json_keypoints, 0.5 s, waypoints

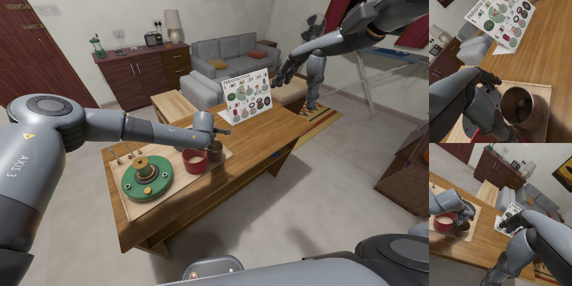R 439 -245 485, 0 0 -100, 97 25 0, 96, tips 17 -13 122, 29 106 123, 6 107 125, -18 107 121. L 619 -57 149, -2 0 -100, -98 20 2, 96, tips 17 13 122, 29 -106 123, 6 -107 125, -13 -40 67. Camera 130 -11 659, 68 -8 -73, -12 -99 0
{"right": {"points": [438.8, -245.1, 605.4, 383.1, -259.4, 485.1, 495.5, -230.7, 485.6], "thumb": [16.8, -12.7, 121.9], "index": [29.1, 106.0, 123.5], "middle": [5.6, 107.0, 124.6], "ring": [-18.0, 106.8, 121.1]}, "left": {"points": [621.5, -57.3, 268.9, 562.7, -45.1, 150.0, 676.3, -68.6, 147.9], "thumb": [16.8, 12.6, 121.9], "index": [29.1, -106.2, 123.4], "middle": [5.6, -107.0, 124.8], "ring": [-13.1, -40.3, 66.5]}}

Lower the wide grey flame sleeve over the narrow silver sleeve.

{"right": {"points": [438.5, -244.8, 605.6, 382.8, -259.0, 485.3, 495.2, -230.2, 485.8]}, "left": {"points": [625.5, -73.0, 249.0, 568.2, -60.0, 129.3, 681.1, -86.6, 128.6], "thumb": [17.0, 12.2, 122.2], "index": [29.5, -106.1, 123.4], "middle": [5.6, -107.0, 125.2], "ring": [-13.1, -40.3, 66.7]}}
